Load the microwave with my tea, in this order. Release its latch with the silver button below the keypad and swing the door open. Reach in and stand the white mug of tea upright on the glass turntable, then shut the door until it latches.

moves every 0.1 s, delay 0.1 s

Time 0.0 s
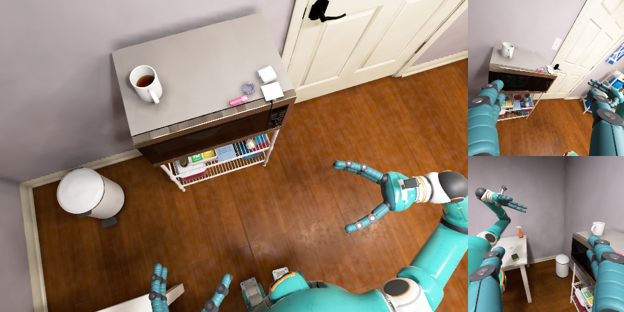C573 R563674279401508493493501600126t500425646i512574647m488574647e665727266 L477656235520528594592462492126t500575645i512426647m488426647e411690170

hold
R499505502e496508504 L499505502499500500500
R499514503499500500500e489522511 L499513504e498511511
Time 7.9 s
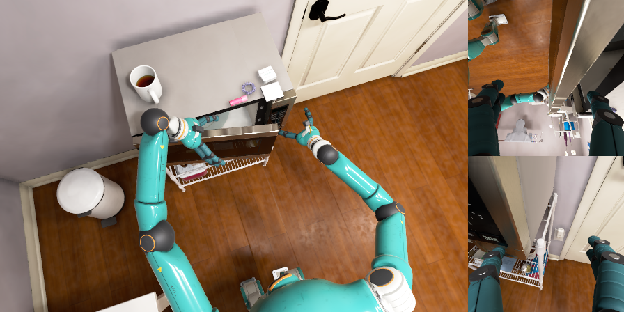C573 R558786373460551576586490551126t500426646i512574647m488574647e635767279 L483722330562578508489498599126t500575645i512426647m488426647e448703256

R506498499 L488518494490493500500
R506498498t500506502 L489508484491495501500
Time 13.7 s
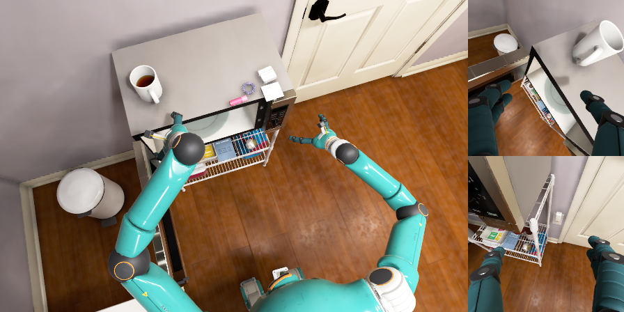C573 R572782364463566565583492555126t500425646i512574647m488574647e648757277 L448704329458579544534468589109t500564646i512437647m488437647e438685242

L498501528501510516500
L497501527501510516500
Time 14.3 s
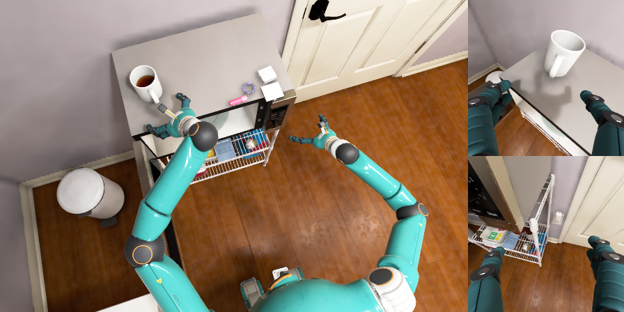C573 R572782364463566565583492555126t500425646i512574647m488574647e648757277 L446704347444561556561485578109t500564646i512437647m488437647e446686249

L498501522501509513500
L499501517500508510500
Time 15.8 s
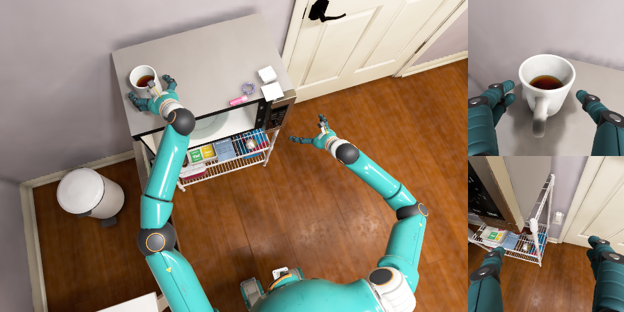C573 R572782364463566565583492555126t500425646i512574647m488574647e648757277 L431706368446548569579500561098t500558646i512443647m488443647e451693255

L493502510i500504500m500504500
Lt500497500i500503500m500503500
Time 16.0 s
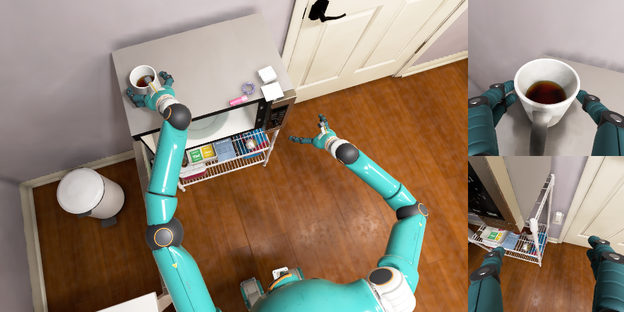C573 R572782364463566565583492555126t500425646i512574647m488574647e648757277 L428707371446548569579500561093t500556646i512446647m488446647e455694257

Lt500497500
Lt500496501i500504500m500504500
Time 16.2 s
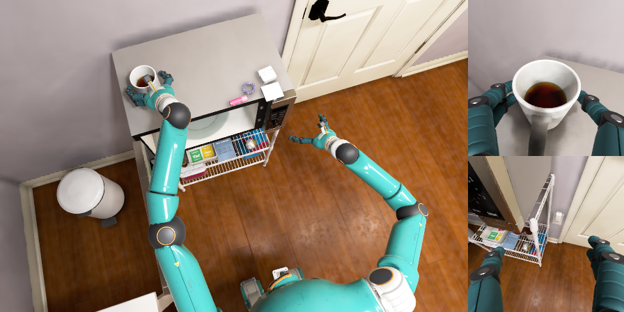C573 R572782364463566565583492555126t500425646i512574647m488574647e648757277 L428707371446548569579500561090t500555645i512447647m488447647e456695258

Lt500499500i500503500m500503500
Lt500497500i500504500m500504500
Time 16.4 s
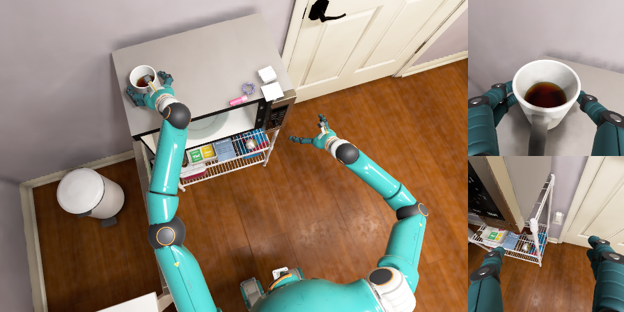C573 R572782364463566565583492555126t500425646i512574647m488574647e648757277 L428707371446548569579500561087t500553646i512449647m488449647e456695258

Li500504500m500504500
Lt500497500i500504500m500504500
Lt500497500i500505500m500505500
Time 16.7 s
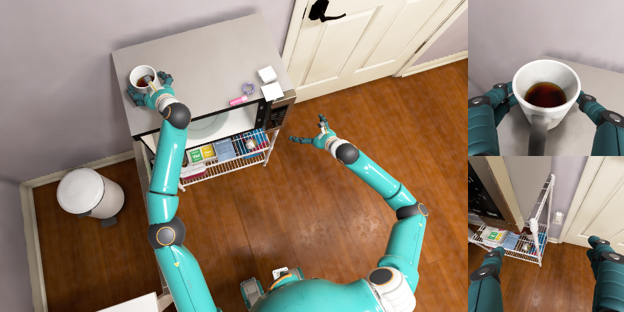C573 R572782364463566565583492555126t500425646i512574647m488574647e648757277 L428707371446548569579500561082t500551646i512452647m488452647e456695258

Lt500497500i500505500m500505500
Lt500497500i500505500m500505500
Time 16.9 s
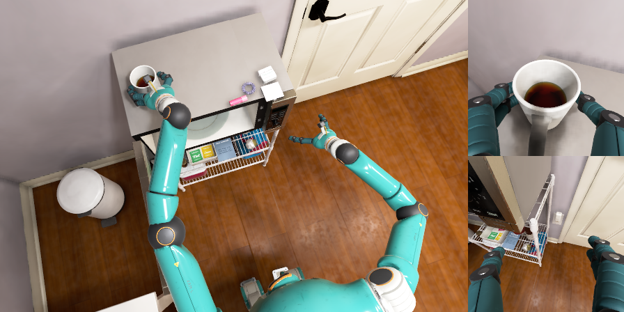C573 R572782364463566565583492555126t500425646i512574647m488574647e648757277 L428707371446548569579500561079t500550646i512454647m488454647e456695258

Lt500497500i500500499m500499500
Lt500496500i500499500
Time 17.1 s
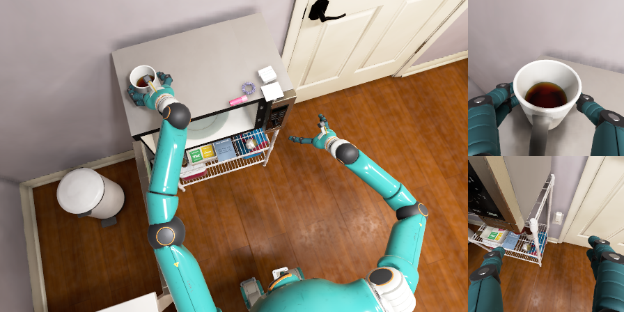C573 R572782364463566565583492555126t500425646i512574647m488574647e648757277 L428707371446548569579500561075t500548646i512456647m488455647e456695258

Lt500492500i500507500m500507500
Lt500483499i500516499m500516499
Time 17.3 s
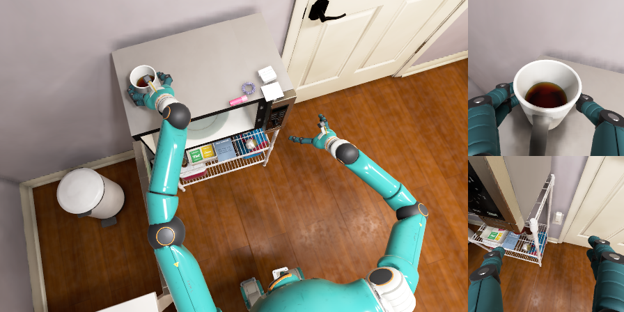C573 R572782364463566565583492555126t500425646i512574647m488574647e648757277 L428707371446548569579500561075t500547646i512455646m488454647e456695258

L501499499t500475496i500523497m500523497
L504494498m500521497
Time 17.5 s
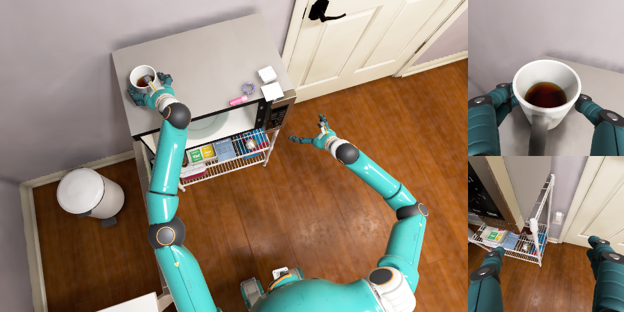C573 R572782364463566565583492555126t500425646i512574647m488574647e648757277 L428707371446548569579500561072t500546646i512457647m488456647e456695258

L506489497t500473495i500523497m500522497
L507485496500499500500i500522497
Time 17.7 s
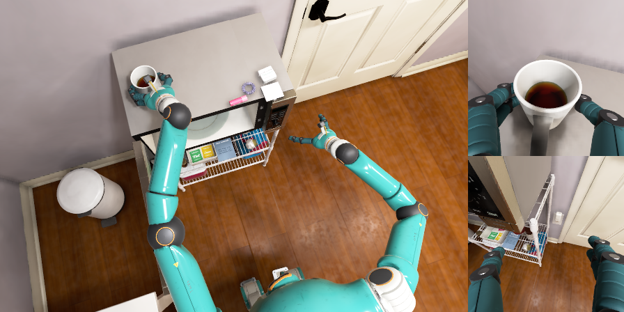C573 R572782364463566565583492555126t500425646i512574647m488574647e648757277 L429707371446548569579500561071t500545646i512458647m488457647e456694258

L507485495
R500500500 L505490497
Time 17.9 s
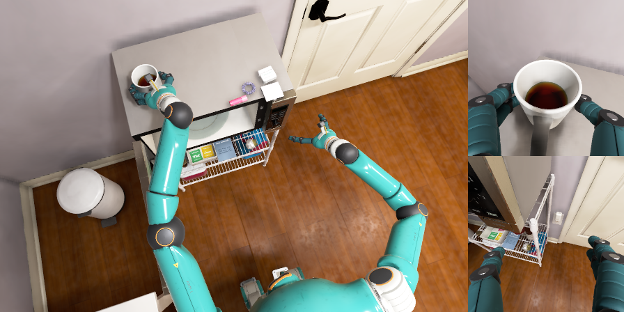C573 R572782364463566565583492555126t500425646i512574647m488574647e648757277 L430704370446548569579500562071t500545646i512458647m488457647e456693258

L502496499
hold
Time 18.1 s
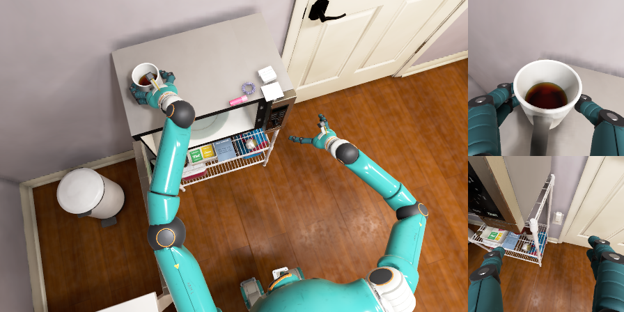C573 R572781364463566565583492555126t500425646i512574647m488574647e648757277 L431702370446548569578500562071t500545646i512458647m488457647e457691257

hold
hold
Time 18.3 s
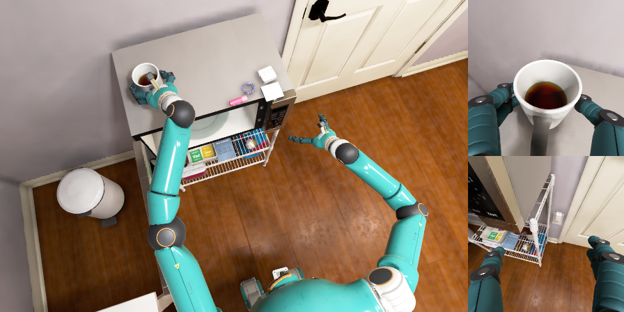C573 R572782364463566565583492555126t500425646i512574647m488574647e648757277 L431702370446548569578500562071t500545646i512458647m488457647e457692257

hold
L511496488500499500500
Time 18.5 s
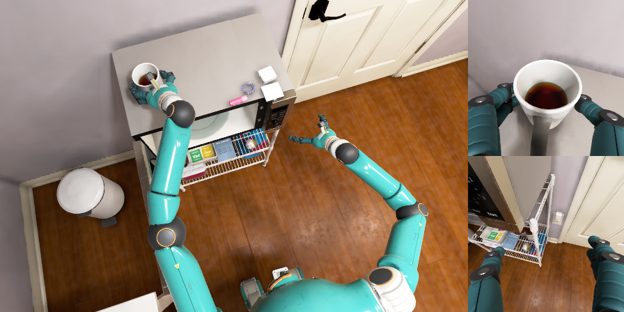C573 R572782364463566565583492555126t500425646i512574647m488574647e648757277 L431702370446548569578500562071t500545646i512458647m488457647e457691257

L523494475500498500500
L529492466
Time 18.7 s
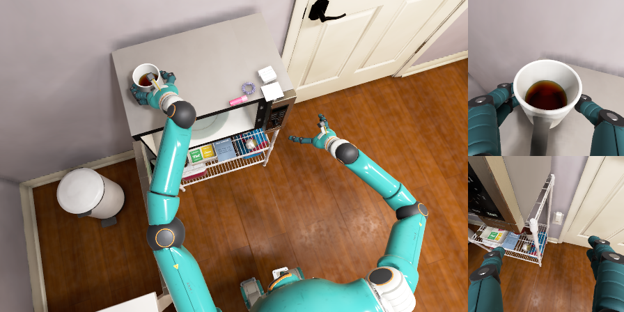C573 R572782364463566565583492555126t500425646i512574647m488574647e648757277 L433702368445548568578500562071t500545646i512458647m488457647e455691256

L531493463500498500500
L532494461
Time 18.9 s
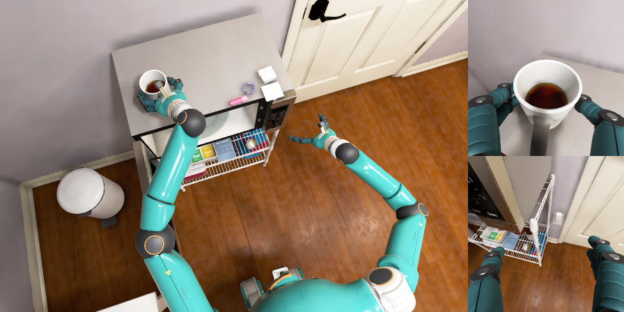C573 R572782364463566565583492555126t500425646i512574647m488574647e648757277 L440700361445548568578500563071t500545646i512458647m488457647e450688252

L533497461499498500500
L533499462499498500500
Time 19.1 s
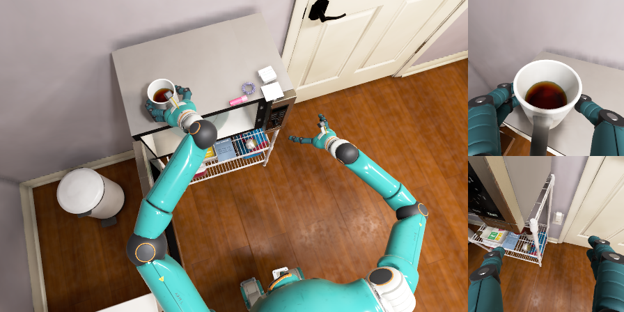C573 R572782364463566565583492555126t500425646i512574647m488574647e648757277 L447699353444548568577500564071t500545646i512458647m488457647e446686249

L533503463500498500500e498489493
L533511466500498500500
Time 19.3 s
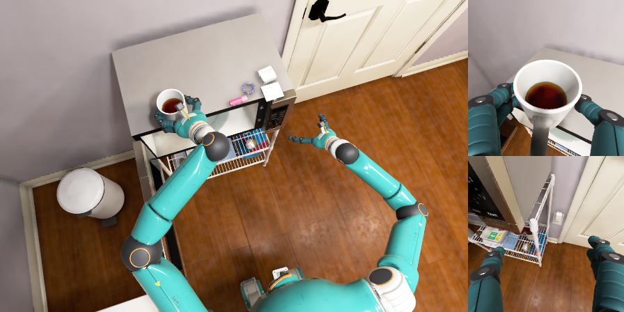C573 R572782364463566565583492555126t500425646i512574647m488574647e648757277 L454699345443548567576500565071t500545646i512458647m488457647e444684247

L533519470499498500500
L530530479499498499500
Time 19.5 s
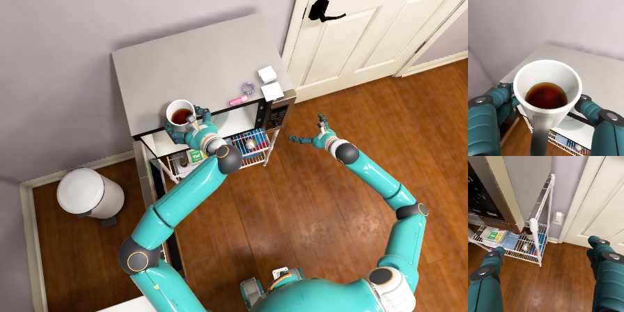C573 R572782364463566565583492555126t500425646i512574647m488574647e648757277 L461701338442547566575500566071t500545646i512458647m488457647e444682245

L526538489
L522544498
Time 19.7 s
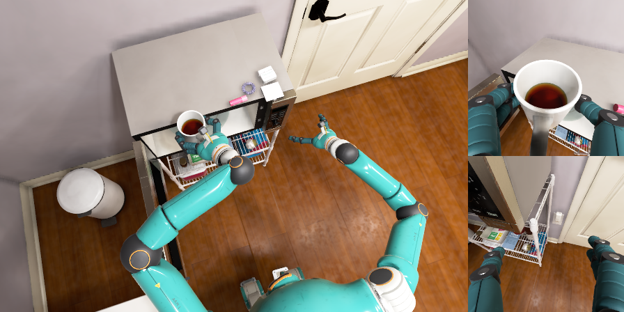C573 R572782364463566565583492555126t500425646i512574647m488574647e648757278 L468707333442548566575500567071t500545646i512458647m488457647e445683247

L519544505
L516545510
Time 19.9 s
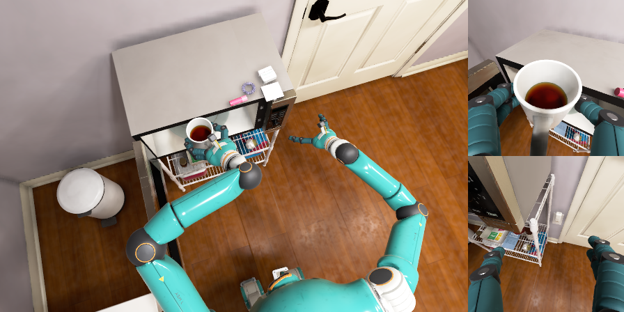C573 R572782364463566565583492555126t500425646i512574647m488574647e648757278 L473717332441548565574500567071t500545646i512458647m488457647e447687250

L513545513500501500500
L511544517
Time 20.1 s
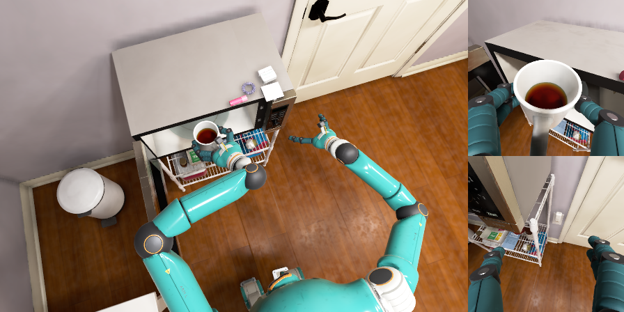C573 R572782364463566565583492555126t500425646i512574647m488574647e648757278 L477727335441548565574500567071t500545646i512458647m488457647e450693254

L508542521500502500500
L505540525500503500500
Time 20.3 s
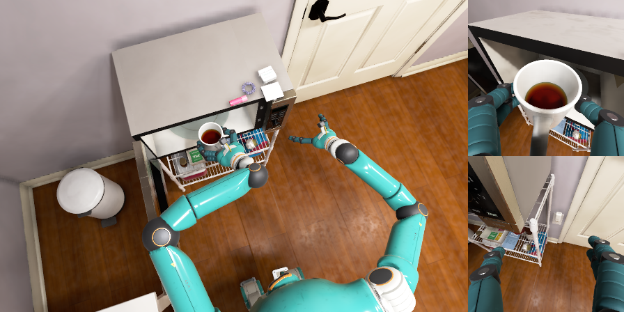C573 R572782364463566565583492555126t500425646i512574647m488574647e648757278 L479737338442548565575500567071t500545646i512458647m488457647e453698257

L502538528500503500500
L499532529500504499500
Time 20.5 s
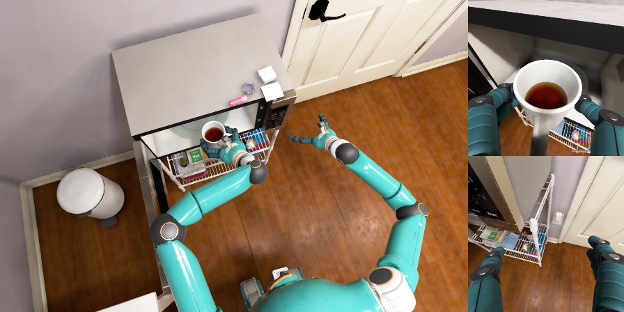C573 R572782364463566565583492555126t500425646i512574647m488574647e648757278 L480746344443548566576500565071t500545646i512458647m488457647e456704260

L496527530500505499500
L492521530500505500500
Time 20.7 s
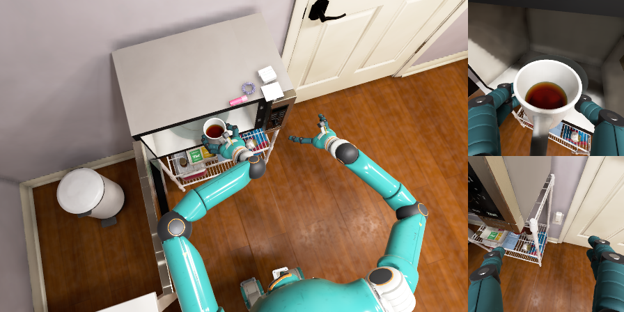C573 R572782364463566565583492555126t500425646i512574647m488574647e648757278 L480754350445549568577500563071t500545646i512458647m488457647e459709262

L489517531500505500500
L486511532501506500500
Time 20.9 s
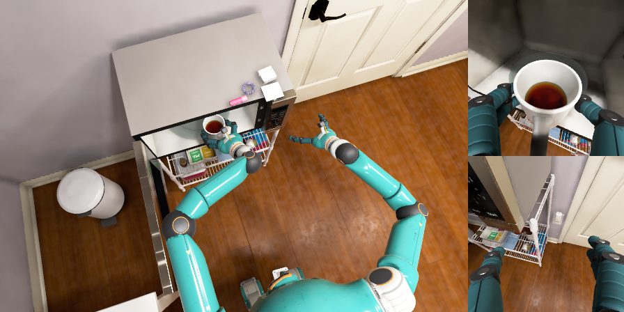C573 R572782364463566565583492555126t500425646i512574647m488574647e648757278 L478759357447549569580500561071t500545646i512458647m488457647e461713263

L483506533501506500500
L482501533500505500500
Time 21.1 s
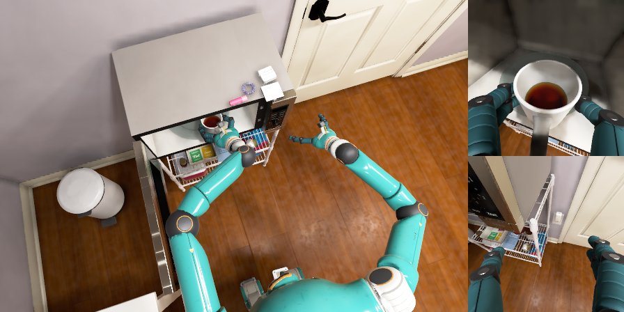C573 R572782364463566565583492555126t500425646i512574647m488574647e648757278 L475763364450549571582500558071t500545646i512458647m488457647e463716264

L483499531500504500500
L485498528500504500500
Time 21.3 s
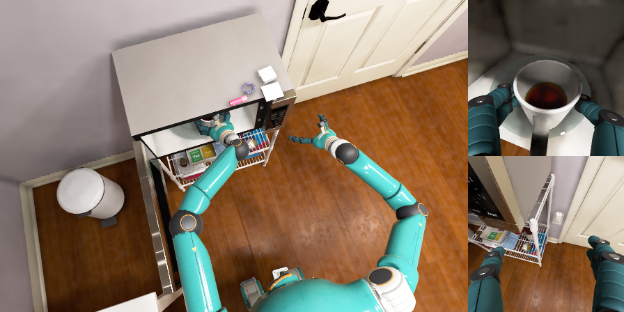C573 R572782364463566565583492555126t500425646i512574647m488574647e648757278 L471764371452549573584500555071t500545646i512458647m488457647e465718264

L486498524501504500500
L489501516501503500500
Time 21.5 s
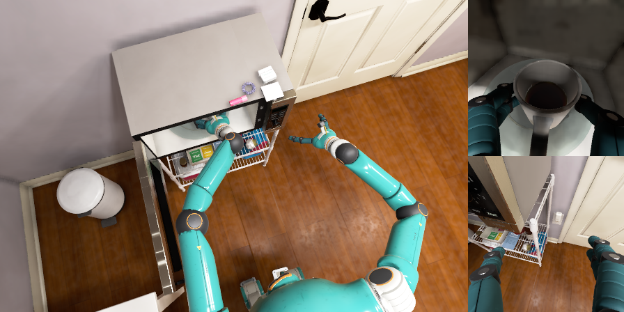C573 R572782364463566565583492555126t500425646i512574647m488574647e648757278 L468764378454549574585501552071t500545646i512458647m488457647e470720266

L493505509
L496508504
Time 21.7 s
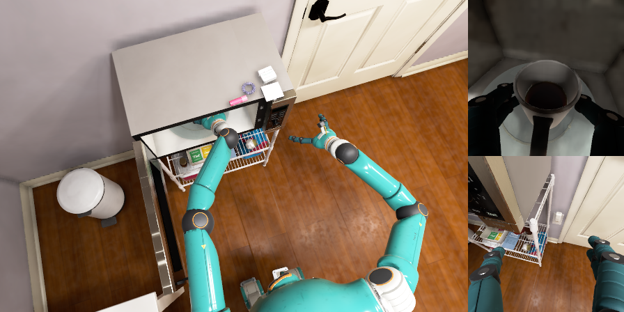C573 R572782364463566565583492555126t500425646i512574647m488574647e648757278 L465764381456548575586500550071t500545646i512458647m488457647e473722266

L498509501500501500500
L499505499
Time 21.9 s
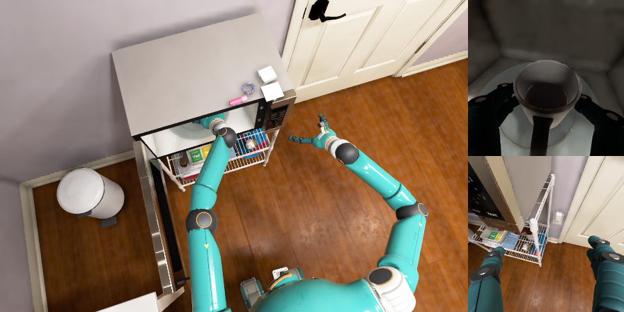C573 R572782364463566565583492555126t500425646i512574647m488574647e648757278 L464767382456549576587500550071t500545646i512458647m488457647e475724266

L500501499
hold
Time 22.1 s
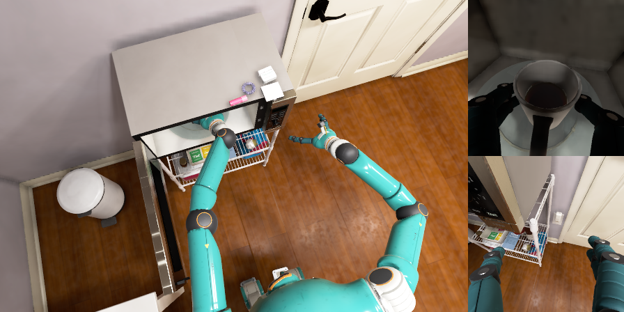C573 R572782364463566565583492555126t500425646i512574647m488574647e648757278 L464768382457548576587500550071t500545646i512458647m488457647e475725266

hold
L500502500t500486499i500511499m500511499
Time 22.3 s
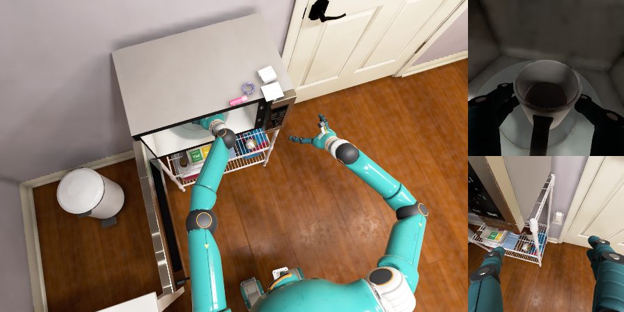C573 R572782364463566565583492555126t500425646i512574647m488574647e648757277 L464768382456548576587500550071t500545646i512458647m488457647e475725266

Lt500501500i500501500m500501500
Lt500501500i500499500m500499500
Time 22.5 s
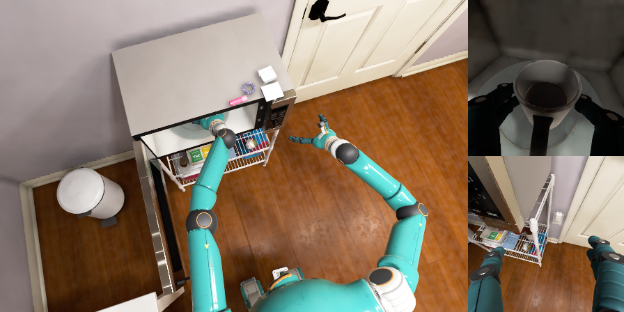C573 R572782364463566565583492555126t500425646i512574647m488574647e648757277 L464768382456548576587500550071t500546646i512458647m488457647e475725266

Lt500502500i500497500m500497500
Lt500503500i500496500m500496500
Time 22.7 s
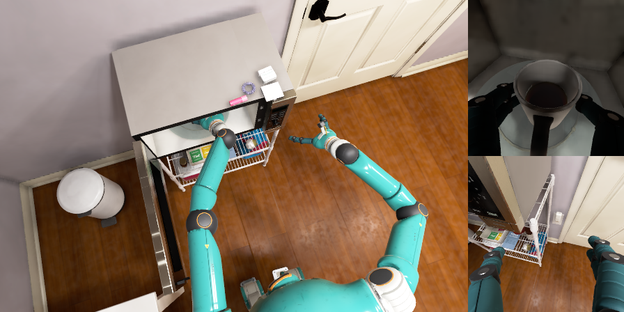C573 R572782364463566565583492555126t500425646i512574647m488574647e648757277 L464768382456548576587500550074t500547646i512457647m488456647e475725266

Lt500507500i500491500m500492500
Lt500506500i500493500
